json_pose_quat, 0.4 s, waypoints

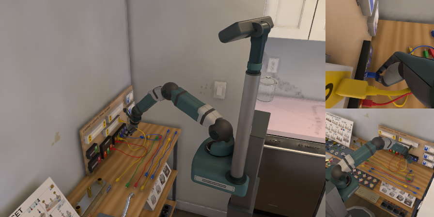R 731 -200 903, 53 45 -72, -15 -79 -60, 0, tips 11 42 122, 16 56 126, 7 45 63. Camera -152 1131 1940, 37 -81 -47, -91 -41 0
{"arm": {"position": [0.731, -0.200, 0.903], "rotation": [0.287, -0.914, 0.156, -0.240], "gripper": 0.000, "thumb": [0.011, 0.042, 0.122], "index": [0.016, 0.056, 0.126], "middle": [0.007, 0.045, 0.063]}}

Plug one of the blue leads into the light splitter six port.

{"arm": {"position": [0.736, -0.199, 0.902], "rotation": [0.284, -0.913, 0.150, -0.250], "thumb": [0.018, 0.066, 0.111], "index": [0.022, 0.023, 0.110]}}
